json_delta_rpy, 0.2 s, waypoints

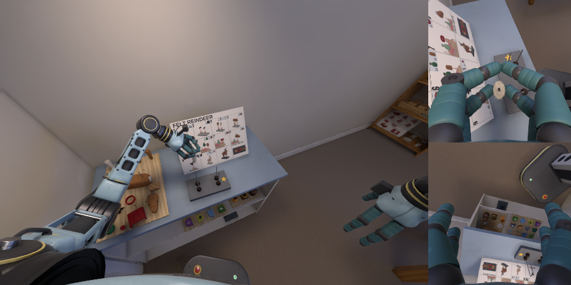R 303 -380 305, 0 1 -100, -71 71 1, 112, tips 19 -66 131, 19 66 131, -19 66 131, -19 -66 131. L 521 152 235, 15 -69 -71, -98 -21 0, 0, tips 19 9 128, 19 -5 127, -19 -14 130, -19 13 130. Base. Camera 131 11 727, 67 10 -73, 14 -99 0

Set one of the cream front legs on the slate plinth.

{"right": {"position": {"x": 0.0, "y": -0.3, "z": -0.1}, "thumb": {"thumb_x": 0.0, "thumb_y": 0.1, "thumb_z": 0.0}, "index": {"index_x": 0.0, "index_y": -0.2, "index_z": 0.1}, "middle": {"middle_x": 0.0, "middle_y": -0.1, "middle_z": 0.0}, "ring": {"ring_x": 0.0, "ring_y": 0.1, "ring_z": 0.0}}, "left": {"position": {"x": -23.3, "y": -71.7, "z": 10.5}, "rotation": {"roll": -0.5, "pitch": -0.1, "yaw": -21.0}, "thumb": {"thumb_x": 0.0, "thumb_y": -0.8, "thumb_z": -0.3}, "index": {"index_x": 0.0, "index_y": 1.2, "index_z": -0.6}, "middle": {"middle_x": 0.0, "middle_y": 11.6, "middle_z": -4.6}, "ring": {"ring_x": 0.0, "ring_y": -9.2, "ring_z": -4.1}}}
